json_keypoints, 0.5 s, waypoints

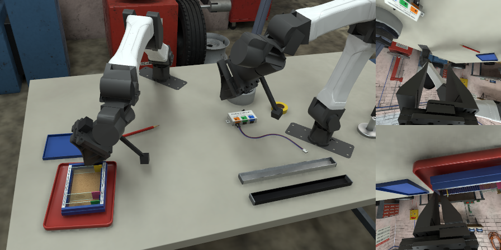R 560 -162 35, 42 -55 -72, 76 65 -6, 7. L 235 55 161, -20 -73 -65, 97 -25 -2, 45. Camera 960 353 664, -68 -39 -62, -54 84 5
{"right": {"points": [509.3, -95.8, 122.1, 549.5, -170.6, 36.2, 570.0, -153.0, 34.7]}, "left": {"points": [259.6, 143.0, 239.5, 266.5, 47.3, 160.4, 203.6, 63.6, 162.0]}}

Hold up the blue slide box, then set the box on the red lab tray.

{"right": {"points": [512.2, -93.9, 109.4, 557.4, -167.4, 25.4, 572.6, -154.4, 24.6]}, "left": {"points": [258.5, 143.8, 239.3, 264.8, 48.6, 159.6, 201.9, 64.9, 161.7]}}
